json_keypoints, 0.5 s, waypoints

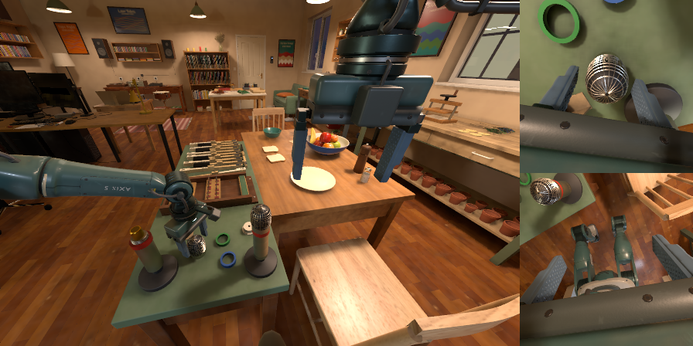R 339 -97 375, 0 0 -100, 0 -100 0, 110. L 441 219 50, 0 -1 -100, -93 36 0, 68. Base. Camera 119 5 505, 85 5 -53, 6 -100 0
{"right": {"points": [338.6, -97.3, 495.4, 338.5, -32.3, 375.4, 338.6, -162.3, 375.3]}, "left": {"points": [440.7, 219.3, 170.1, 399.7, 234.6, 50.0, 481.9, 202.7, 50.2]}, "base": [0.0, 0.0, 0.000]}

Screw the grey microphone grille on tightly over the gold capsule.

{"right": {"points": [338.5, -97.3, 495.0, 338.4, -32.3, 375.0, 338.5, -162.3, 375.0]}, "left": {"points": [440.5, 219.4, 148.1, 417.6, 227.7, 28.0, 464.0, 209.7, 28.2]}, "base": [-0.6, 0.1, 0.000]}
